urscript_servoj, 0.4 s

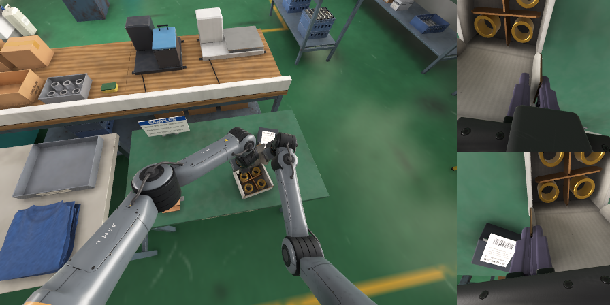R joints 20 -6 -1 77 11 -88 -37, 584 -190 984, 17 9 -98, -47 88 0, 2. L joints 64 -7 -86 48 -72 -35 -21, 536 -49 984, 20 7 -98, -34 94 0, 14. Torso joints 632. Base. Head 0 63. Camera 223 0 1745, 45 0 -89, 0 -100 0
servoj([0.3574, -0.1057, -0.0122, 1.3523, 0.1955, -1.5327, -0.6410]) # right
rq_move(250) # right
servoj([1.1146, -0.1242, -1.5022, 0.8322, -1.2541, -0.6143, -0.3711]) # left
rq_move(216) # left
set_torso([0.632])
set_base([0.000, 0.000, 0.0000])
set_head([0.0002, 1.0994])

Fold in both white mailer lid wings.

servoj([0.3495, -0.0982, -0.0509, 1.3589, 0.2557, -1.5221, -0.5647]) # right
rq_move(255) # right
servoj([1.1227, -0.0767, -1.5302, 0.9106, -1.2342, -0.5869, -0.4747]) # left
rq_move(217) # left
set_base([0.000, 0.000, -0.0001])
set_head([-0.0010, 1.0994])
